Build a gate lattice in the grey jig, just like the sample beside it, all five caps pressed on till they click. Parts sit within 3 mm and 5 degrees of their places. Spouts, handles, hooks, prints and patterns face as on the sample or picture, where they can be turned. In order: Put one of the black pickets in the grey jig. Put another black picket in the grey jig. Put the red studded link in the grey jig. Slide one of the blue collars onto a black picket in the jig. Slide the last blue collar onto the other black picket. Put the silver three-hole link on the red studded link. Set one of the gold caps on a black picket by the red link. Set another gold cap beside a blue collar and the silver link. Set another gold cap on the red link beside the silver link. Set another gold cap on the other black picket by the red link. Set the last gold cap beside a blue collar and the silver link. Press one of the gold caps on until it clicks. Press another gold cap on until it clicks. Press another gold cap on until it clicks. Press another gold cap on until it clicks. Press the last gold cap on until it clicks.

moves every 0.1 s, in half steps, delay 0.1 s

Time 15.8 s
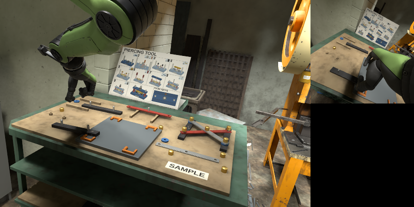C519 R437567439483599504538503593022t517521606i517573608m506544574r490540566e483493362

R500552500e490556491
R500548500e493550492
R498540501e499542498
R498540501e501540502
R500538500e507536506
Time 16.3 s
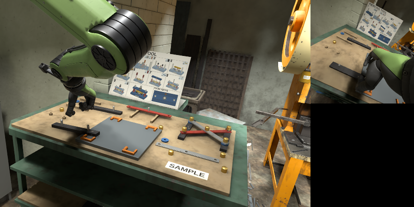C519 R437579439483599504538503593022t517521606i517573608m506544574r490540566e482507360

R500526500e514522514
R500510500
hold
hold
hold
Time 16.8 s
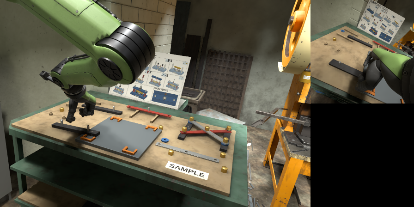C519 R437584439483598504537503593022t517521606i517573608m506544574r490540566e484511362

hold
R495508509503500503500
R491520516506500504500
R490532519507500506500
R491542516506500504500
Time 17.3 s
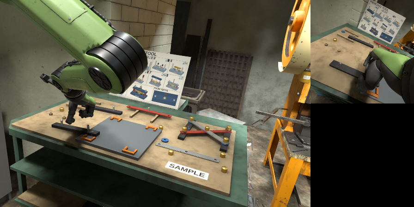C519 R436587442481598506537501593022t517521606i517573608m506544574r490540566e481516360

R494542511503500503500
R497536503
R500528500
R500518500
R500508500
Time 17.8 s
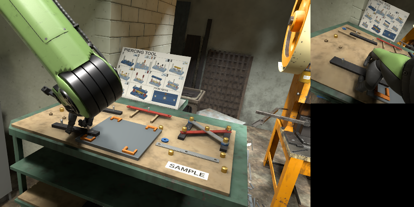C519 R435596443479597508537500593022t517521606i517573608m506544574r490540566e471527354

hold
hold
R499504503t500504500i500496500
Rt500505500i500495500
R498504501i501495500
Ri501495500
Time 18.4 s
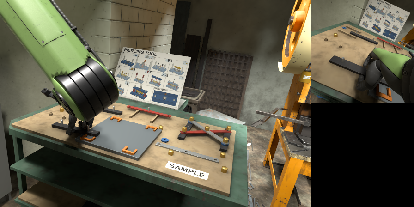C519 R434598444479597508537500593018t517524606i517570608m506544574r490540566e469528354

R500500500t501502500i501495500
Ri500495500
Ri500495500
Ri500497498
Rt500507497i501493496m500500497r500500497
Rt500513495i502489493
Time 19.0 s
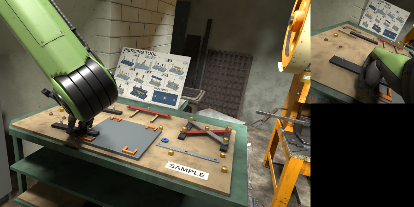C519 R434598444479597508537500593012t518526606i518563608m506544574r490540566e469528354

Ri502488494m500500497r500500497
Rt501514494i503485493m500500497r500500497
R500498500m500500497
R500490500i503485492m500500497r500500497e500488500
R500474500m500500497r500501497e500474500
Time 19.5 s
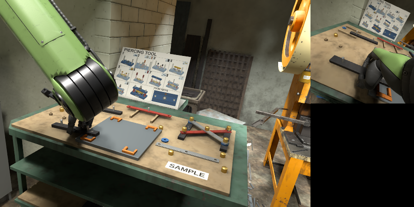C519 R434598444479597508537500593011t518528607i518563608m507544569r490540561e469528354

R498460501e502460499
R497454499m500500497r500501497e503456501
R497462499e503464501
R500480500m500500497r500501498e500482500
R500494500e500496500
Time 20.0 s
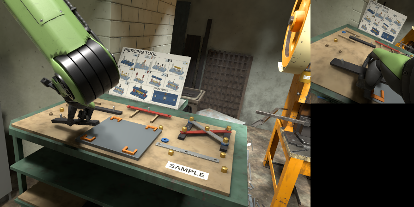C519 R434589444479597508537500593010t518528607i518563609m507544565r490542557e469519354

hold
Rt500514493m500501499r500501500
hold
hold
R499490498
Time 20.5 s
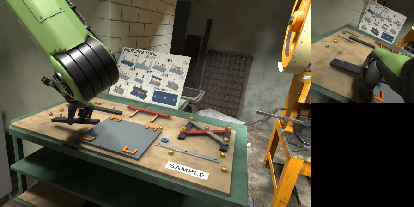C519 R434589444479597508537500593011t517528607i518563609m507545562r490543556e469519354

R499480498
R504468499501504504500
R510462498499512507500
R520466501497524510500
R529476503497534510500
